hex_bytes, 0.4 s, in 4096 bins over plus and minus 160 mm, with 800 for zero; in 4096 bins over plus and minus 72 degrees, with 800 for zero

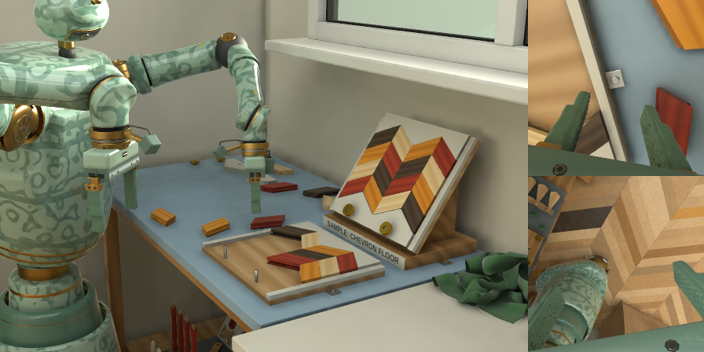R -256 413 1155, 0 100 0, -28 0 -96, 110. L -19 552 1593, 2 98 -19, -2 19 98, 52. Base. Camera 628, 0 29 96, 100 0 0

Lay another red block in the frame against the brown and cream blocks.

8017FC7FF80080080000076BBB27817CE895B4B87A800800800
